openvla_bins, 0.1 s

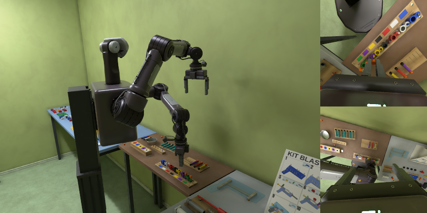R 200 -82 1258, 5 96 26, 82 11 -57, 110. L 120 323 1288, 5 96 26, 25 -26 93, 12. Base. Camera 741, -5 -97 -26

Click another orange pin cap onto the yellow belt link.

128 128 128 128 128 128 255 128 132 129 128 128 128 0 128 128 128
